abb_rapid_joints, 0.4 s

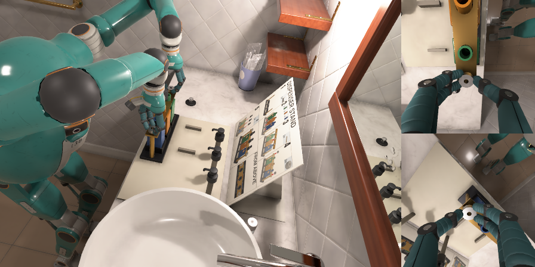R joints 146 47 -99 109 -56 71 125, 389 2 155, -2 3 -100, -75 67 3, 16, tips 0 -17 146, 12 16 146, -12 17 146. L joints 122 90 -78 130 -70 90 -117, 382 240 152, 4 2 -100, -100 7 -4, 16, tips 0 16 145, 12 -17 146, -12 -18 146. Torso joints 413. Base. Camera 583 -647 773, -5 73 -68, 98 18 12
T_ROB_R: MoveAbsJ [146.0,46.7,-99.2,109.5,-56.5,70.9,124.8], vmax, fine, tool0;
T_ROB_R: g_MoveTo 16.3;
T_ROB_R: Set_thumb [0.0,-16.9,145.5];
T_ROB_R: Set_index [11.5,16.0,145.9];
T_ROB_R: Set_middle [-11.5,16.9,146.4];
T_ROB_L: MoveAbsJ [121.6,89.8,-77.8,129.8,-69.8,89.9,-116.8], vmax, fine, tool0;
T_ROB_L: g_MoveTo 15.9;
T_ROB_L: Set_thumb [0.0,15.8,145.1];
T_ROB_L: Set_index [11.5,-16.5,146.0];
T_ROB_L: Set_middle [-11.5,-18.0,146.3];
Set_torso [412.5];
Set_base [0.0,0.0,0.0];

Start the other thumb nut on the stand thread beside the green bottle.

T_ROB_R: MoveAbsJ [148.4,45.4,-101.2,109.6,-55.7,70.1,135.2], vmax, fine, tool0;
T_ROB_R: g_MoveTo 20.4;
T_ROB_R: Set_thumb [0.0,-19.7,145.7];
T_ROB_R: Set_index [11.5,19.0,146.1];
T_ROB_R: Set_middle [-11.5,19.0,146.4];
T_ROB_L: MoveAbsJ [121.8,90.1,-78.3,129.1,-69.1,89.4,-128.5], vmax, fine, tool0;
T_ROB_L: g_MoveTo 19.6;
T_ROB_L: Set_thumb [0.0,18.1,145.2];
T_ROB_L: Set_index [11.5,-19.0,146.1];
T_ROB_L: Set_middle [-11.5,-20.5,146.4];
Set_base [0.0,0.2,0.0];
